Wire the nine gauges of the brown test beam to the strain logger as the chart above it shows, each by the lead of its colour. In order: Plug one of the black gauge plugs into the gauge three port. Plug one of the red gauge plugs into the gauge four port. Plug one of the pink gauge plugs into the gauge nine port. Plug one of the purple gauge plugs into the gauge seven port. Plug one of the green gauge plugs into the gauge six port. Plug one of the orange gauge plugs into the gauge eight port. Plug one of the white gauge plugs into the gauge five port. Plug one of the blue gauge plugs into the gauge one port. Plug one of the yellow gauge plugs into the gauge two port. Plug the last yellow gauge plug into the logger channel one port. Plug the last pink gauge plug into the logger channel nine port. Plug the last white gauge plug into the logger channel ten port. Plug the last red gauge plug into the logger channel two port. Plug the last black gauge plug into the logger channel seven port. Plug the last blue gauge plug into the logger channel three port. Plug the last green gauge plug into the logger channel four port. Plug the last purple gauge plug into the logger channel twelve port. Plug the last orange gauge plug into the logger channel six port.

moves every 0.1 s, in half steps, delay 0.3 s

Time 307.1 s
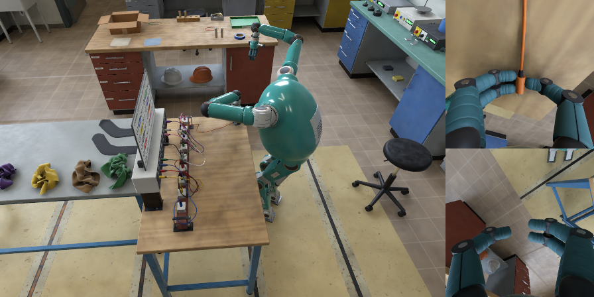C545 R559757747500600500456500410024t500479630i512520630m488520631e629715727 L521825642500600501450499586011t500516630i512488631m488487630e478751583

Lt500482488i500513492m500512492
Lt500482487i500515491m500514491
Lt500482489i500516492m500515492
Lt500483490
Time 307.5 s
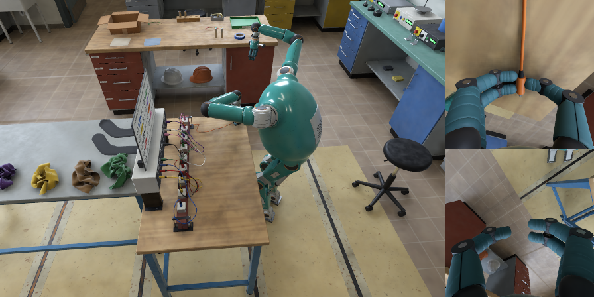C545 R559757747500600500456500410024t500479630i512520630m488520631e629715727 L521826642500600500450499586008t500514628i512489629m488489629e478752583

hold
Li500516491
L500498500
L498478500
L496450497t500485490i500515491m500514492
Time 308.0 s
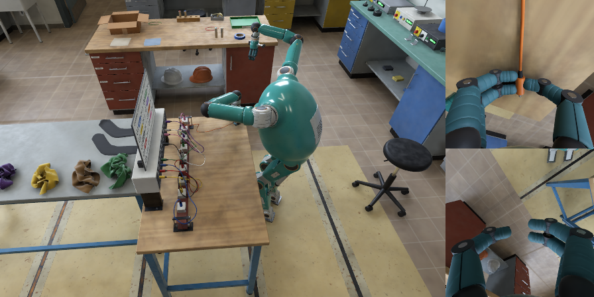C545 R559757747500600500456500410024t500479630i512520630m488520631e629715727 L521826642500600500450499586007t500513628i512489630m488489629e478752583

L491416491t500488493i500512494m500511494
L484390482
L476384471496500497500
L467388461494498497500t500486491i500514492m500513493e486428452
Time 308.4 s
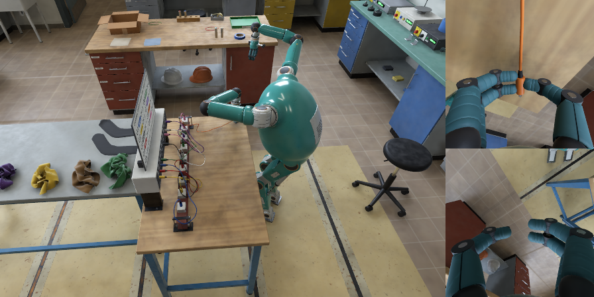C545 R559757747500600500456500410024t500479630i512520630m488520631e629715727 L520815641500600501450499586007t500513628i512489630m488489630e476745582

L456394452493492495500t500484489i500516490m500514491e486432438
L451404443491482493500t500483489m500515491e489444430
L446418436491462493500i500516490e491454418
L444430434491444493500
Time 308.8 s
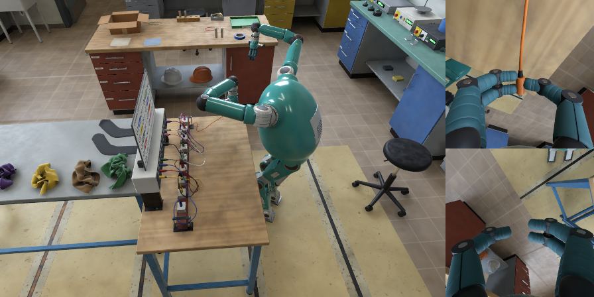C545 R559757747500600500456500410024t500479630i512520630m488520631e629715727 L513790632502600498447502585007t500513628i512489630m488489630e473730570

L443446432493438493500
L443456432495436493500
L441464428495436493500t500486492i500514492m500512493
L441470426495438493500t500489493i500512493m500510494e517482399
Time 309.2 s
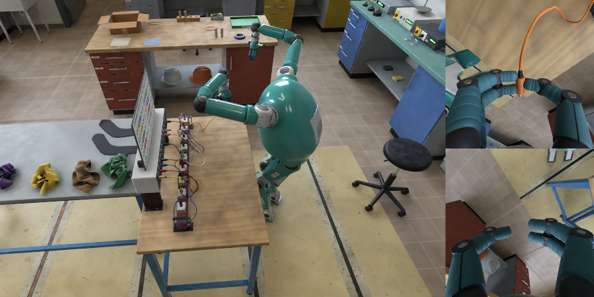C545 R559757747500600500456500410024t500479630i512520630m488520631e629715727 L501774618509599495421510560007t500513628i512489630m488490630e472721551

L440474421497438494500
L436476419499438494500
L435482415499438492500
L433484412499438494500
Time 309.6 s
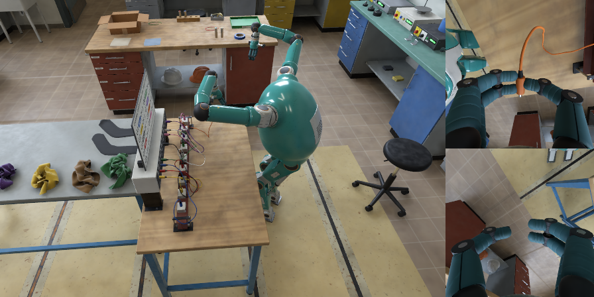C545 R559757747500600500456500410024t500479630i512520630m488520631e629715727 L488767601516599499403516516007t500514628i512489630m488490630e475718529

L430486408501438494500
L426490403501438494500e553494420
L426494401503440494500e551494434
L426494401503440496500e548498444
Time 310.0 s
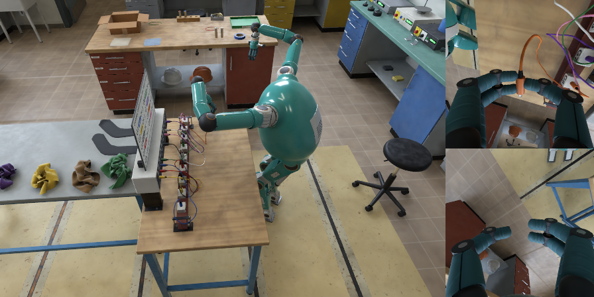C545 R559757747500600500456500410024t500479630i512520630m488520631e629715727 L473763582520598508408522469007t500514628i512489630m488490630e485718508

L425498399503438496500e543500453
L426502401503438496500e537500463
L430508408502438498500t500487493i500513492m500511494
L429512412504438499500t500485491i500514491m500513492
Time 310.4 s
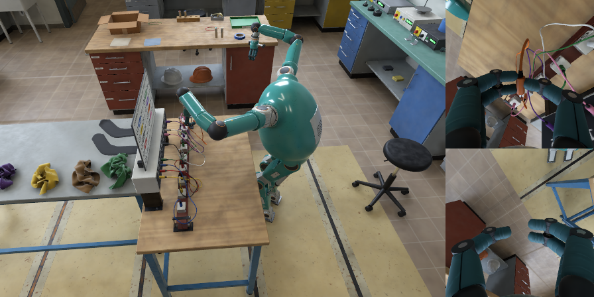C545 R559757747500600500456500410024t500479630i512520630m488520631e629715727 L456762560518596520433527431007t500514628i512489630m488490630e496717495

L430518416504438499500t500484490i500516490m500514491
L432526420504438501500
L438538433502450502500
L445546446502462500500t500483489i500516489m500515491
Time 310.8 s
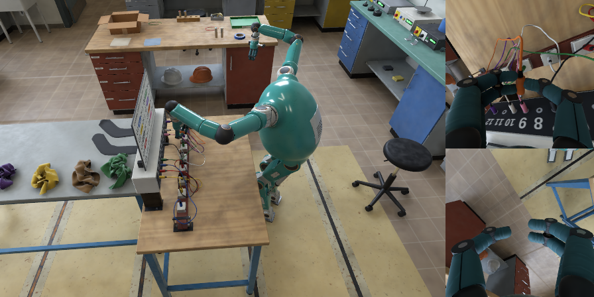C545 R559757747500600500456500410024t500479630i512520630m488520631e629715727 L440764540508595530474531409007t500514628i512489630m488490630e501718489

L458550466500478500500
L472544482t500484490i500515490m500513492
L485526494t500486492i500514492m500512493
L496510499500500502500t500488494i500512493m500510494
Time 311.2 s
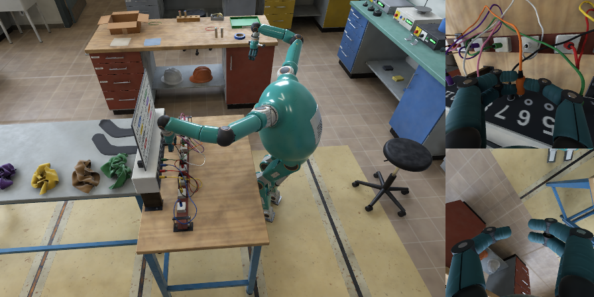C545 R559757747500600500456500410024t500479630i512520630m488520631e629715727 L428774528499594533502533406007t500514628i512489630m488490629e500720489

hold
hold
hold
hold
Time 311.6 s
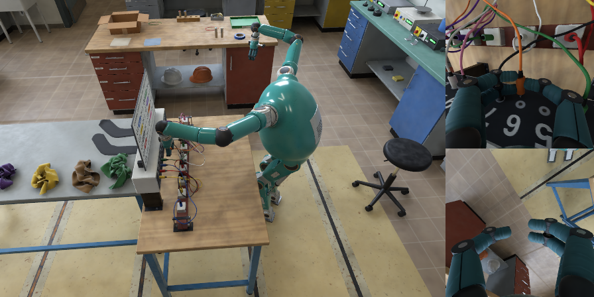C545 R559757747500600500456500410024t500479630i512520630m488520631e629715727 L426777528498595533502533405007t500514629i512489630m488490630e499721490

L494498499500502498500
L488498498
L484498498
L484498498
L488500500
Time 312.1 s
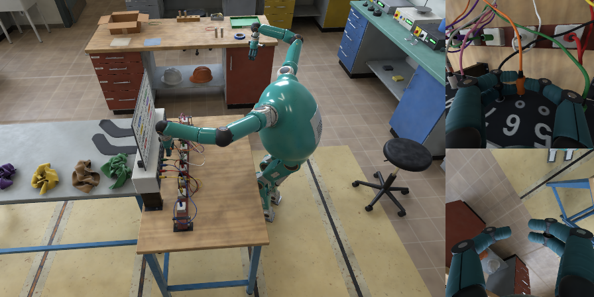C545 R559757747500600500456500410024t500479630i512520630m488520631e629715727 L425777527499595533501533405007t500514629i512489630m488490630e498722491

L488500500
L488500498
L488500498
Lt500486491i500513492m500511494
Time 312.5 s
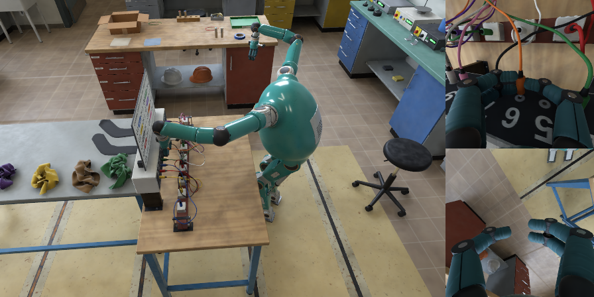C545 R559757747500600500456500410024t500479630i512520630m488520631e629715727 L423777527499595533501533405007t500514629i512489630m488490630e496722493

Lt500484489i500515490m500513492
Lt500482488i500516490m500514492
hold
Li500516490
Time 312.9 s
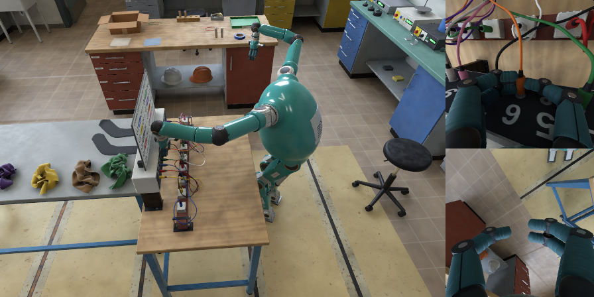C545 R559757747500600500456500410024t500479630i512520630m488520631e629715727 L421777527499595533501533405007t500514629i512489630m488490629e494723494

hold
hold
L492500497
L490500497
L488502498
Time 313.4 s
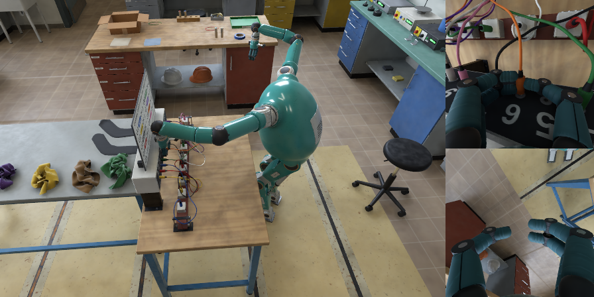C545 R559757747500600500456500410024t500479630i512520630m488520631e629715727 L421777527499595533501533405007t500514629i512489630m488490629e494723494

L486502498
hold
L486500496
hold
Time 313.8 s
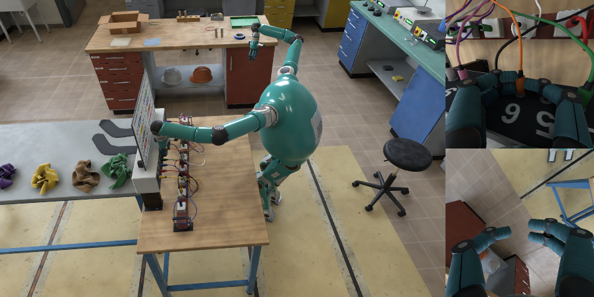C545 R559757747500600500456500410024t500479630i512520630m488520631e629715727 L421777527500595533501533405007t500513629i512489630m488490630e493723495

L486502496500502500500
L488502496500504502500
L486502496
L486502496500500500500
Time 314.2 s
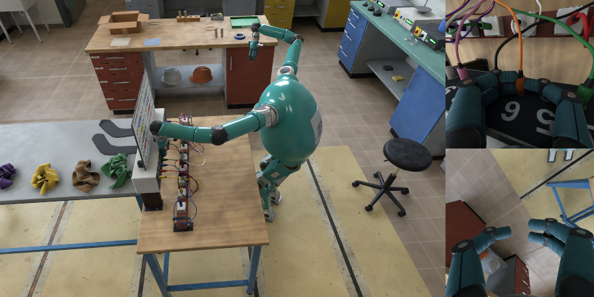C545 R559757747500600500456500410024t500479630i512520630m488520631e629715727 L420777527500595533500533405007t500513629i512489630m488490630e493724495

L486502496500500500500
L484502496t500482487i500516491m500515491
hold
L482502496
hold
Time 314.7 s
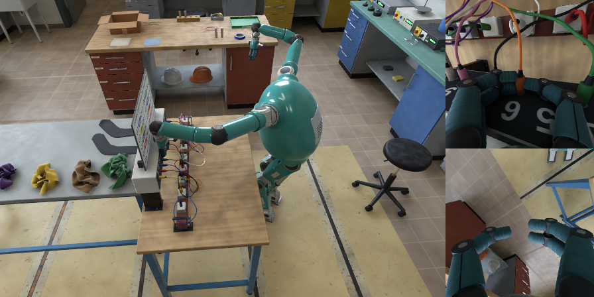C545 R559757747500600500456500410024t500479630i512520630m488520631e629715727 L420777527500595532498532405007t500513629i512489630m488490630e492724496

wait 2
L498502502500500500500t500491494i500509496m500508496
L499500504t500500501i500501500m500501500
L499500504t500501500i500499500m500499500
Lt500502500i500497500m500497500
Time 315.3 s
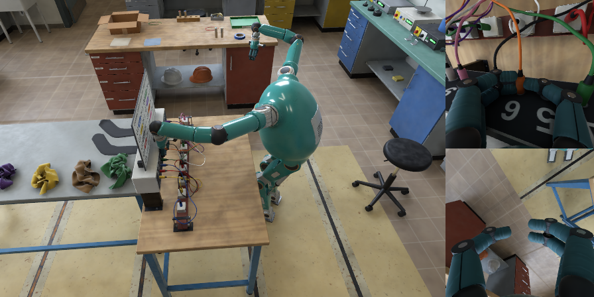C545 R559757747500600500456500410024t500479630i512520630m488520631e629715727 L420777527499595532498532405007t500513629i512489630m488490630e493724495

Lt500503499i500497499m500496500
Lt500506499i500493499m500492500
Lt500507500i500493500m500491500
Lt500504500m500491500
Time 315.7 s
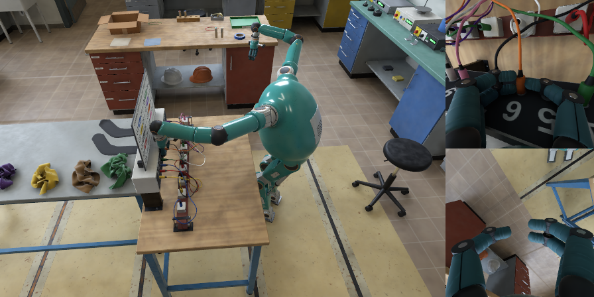C545 R559757747500600500456500410024t500479630i512520630m488520631e629715727 L420777527499595532498532405013t500517630i512486630m488487630e493724495

Lt500501500
L500496498t500499500i500499500m500498500
L506472489m500501500
L513442480t500504500i500496500m500498500
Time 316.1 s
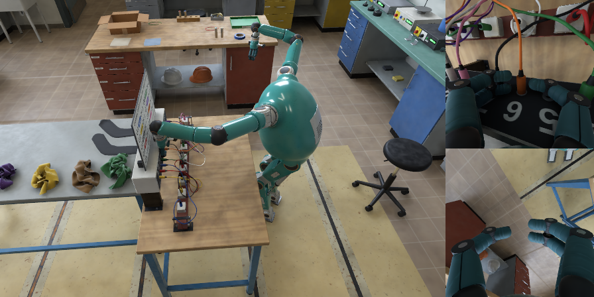C545 R559757747500600500456500410024t500479630i512520630m488520631e629715727 L420777527500595532498532405026t500522629i512480630m488478630e493724495

L530416470500498500500t500512502i500487502m500489502
L549406466t500514504i500485505m500487505
L575420468
L596442473
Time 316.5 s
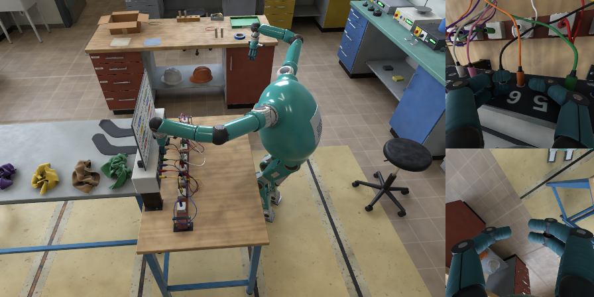C545 R559757747500600500456500410024t500479630i512520630m488520631e629715727 L423765523499595532498532405032t500525629i512476631m488475630e496721493

L612462477t500502501
L619480482e608482450
L621490484e613490457
L619496484e611496466
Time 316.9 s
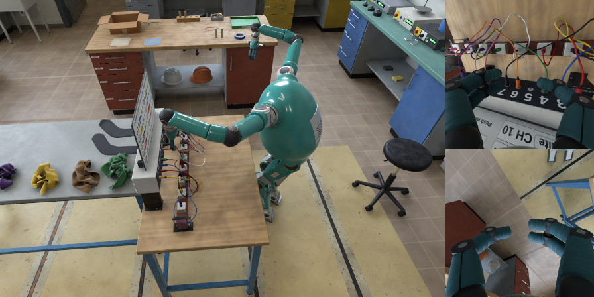C545 R559757747500600500456500410024t500479630i512520630m488520631e629715727 L443751517498595532498532405054t500536633i512465635m488465635e514714482

L605500484t500500501
L588502488
L570502491
L551502493
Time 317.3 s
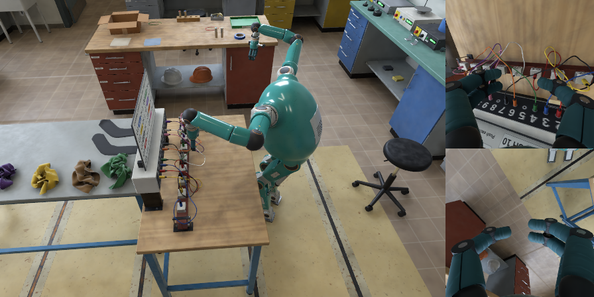C545 R559757747500600500456500410024t500479630i512520630m488520631e629715727 L469750513498595532498532405054t500536634i512465635m488465635e538713474

L527500496
L508500499
hold
hold
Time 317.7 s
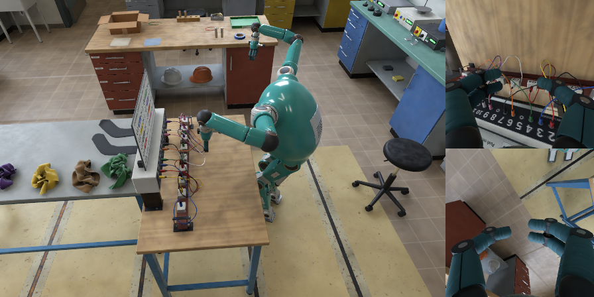C545 R559757747500600500456500410024t500479630i512520630m488520631e629715727 L480750512499595532498532405054t500536634i512465635m488465635e550713473

hold
B499499500
B493496500
B481489500
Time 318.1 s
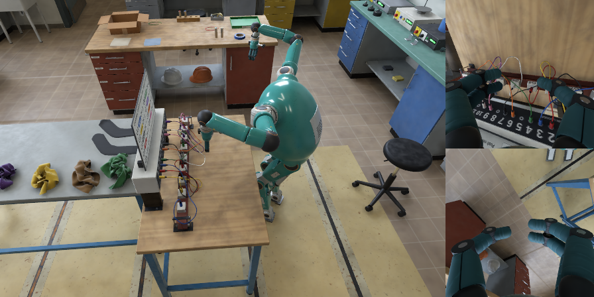C545 R559757747500600500456500410024t500479630i512520630m488520631e629715727 L480750512499595532498532405054t500536634i512465635m488465635e550713473

B468482500
B458476500
B452473500
B451472500
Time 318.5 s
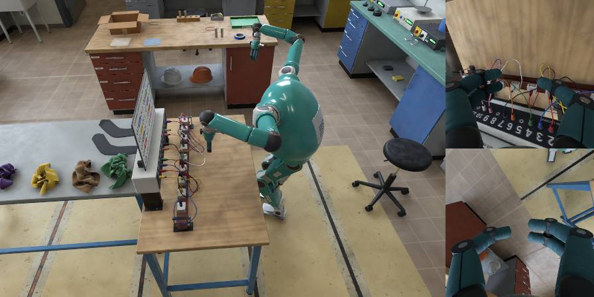C545 R564758747501600500456500410024t500479630i512520630m488520631e633715728 L485751512500595532498532405054t500536634i512465635m488465635e554713473

B455474500
B461478500
B471484500
B484491500
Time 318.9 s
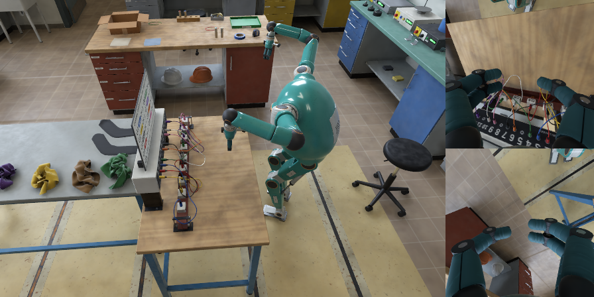C545 R592757749500600500456500410024t500479630i512520630m488520631e662715730 L514750514499595532498532405054t500536634i512465635m488465635e583713475

hold
hold
hold
hold
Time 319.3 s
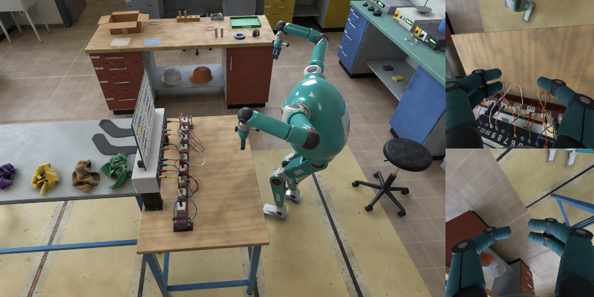C545 R602757750500600500456500410024t500479630i512520630m488520631e672715730 L524750514499595532498532405054t500536634i512465635m488465635e593713476

hold
hold
hold
hold
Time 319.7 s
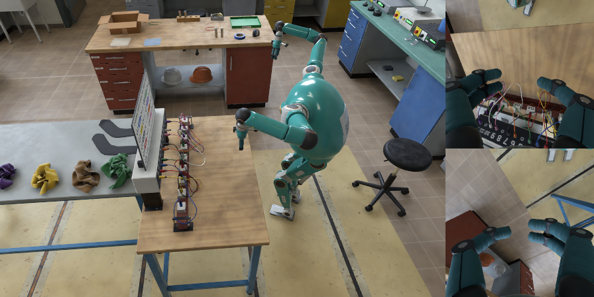C545 R601757750500600500456500410024t500479630i512520630m488520631e671715730 L523750514499595532498532405054t500536634i512465635m488465635e592713476

hold
hold
hold
hold
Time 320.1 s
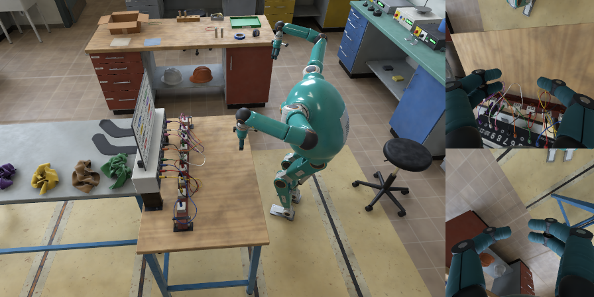C545 R601757750500600500456500410024t500479630i512520630m488520631e671715730 L523750514499595532498532405054t500536634i512465635m488465635e592713476

hold
hold
hold
hold
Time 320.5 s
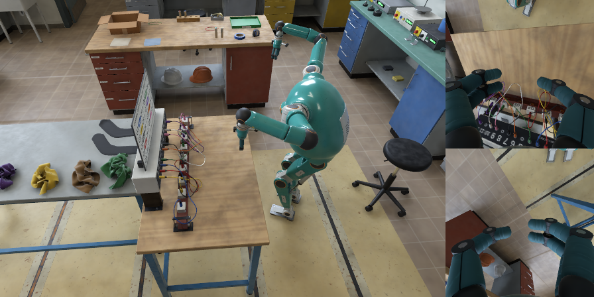C545 R601757750500600500456500410024t500479630i512520630m488520631e671715730 L523750514499595532498532405054t500536634i512465635m488465635e592713476

hold
hold
hold
hold
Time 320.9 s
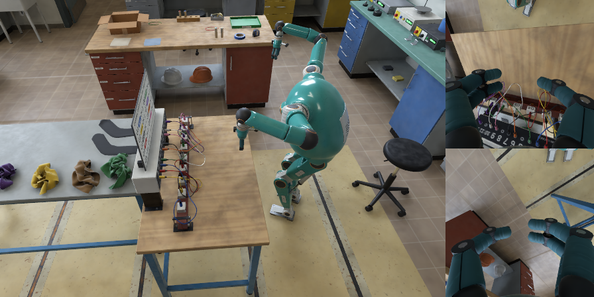C545 R601757750500600500456500410024t500479630i512520630m488520631e671715730 L523750514499595532498532405054t500536634i512465635m488465635e592713476

done
